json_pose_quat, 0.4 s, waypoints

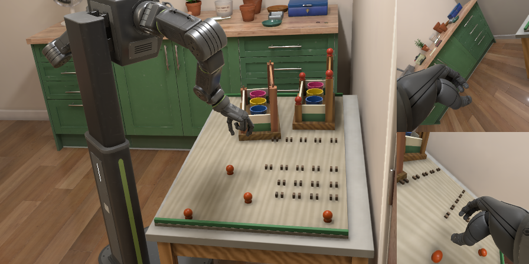R 233 -400 163, 5 3 -100, 70 -71 1, 40, tips 12 13 105, 20 65 106, 5 66 106, -8 34 55, -18 33 50. L 239 495 249, -1 3 -100, -90 -43 -1, 16, tips 12 -25 105, 20 -53 106, 5 -54 105, -8 -34 56, -18 -33 50. Base. Camera -662 -1671 910, 45 79 -43, 84 -54 -10
{"right": {"position": [0.233, -0.400, 0.163], "rotation": [0.004, -0.925, -0.378, -0.026], "gripper": 0.040, "thumb": [0.012, 0.013, 0.105], "index": [0.020, 0.065, 0.106], "middle": [0.005, 0.066, 0.106], "ring": [-0.008, 0.034, 0.055], "little": [-0.018, 0.033, 0.050]}, "left": {"position": [0.239, 0.495, 0.249], "rotation": [0.010, -0.846, 0.534, 0.010], "gripper": 0.016, "thumb": [0.012, -0.025, 0.105], "index": [0.020, -0.053, 0.106], "middle": [0.005, -0.054, 0.105], "ring": [-0.008, -0.034, 0.056], "little": [-0.018, -0.033, 0.050]}, "base": [0.000, 0.000, 0.000]}

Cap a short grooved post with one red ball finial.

{"right": {"position": [0.186, -0.390, 0.066], "rotation": [-0.002, -0.928, -0.373, -0.001], "thumb": [0.013, 0.013, 0.105], "middle": [0.005, 0.065, 0.106]}, "left": {"position": [0.240, 0.495, 0.249], "rotation": [0.010, -0.846, 0.534, 0.011], "gripper": 0.015, "middle": [0.004, -0.054, 0.105], "ring": [-0.008, -0.034, 0.055]}}
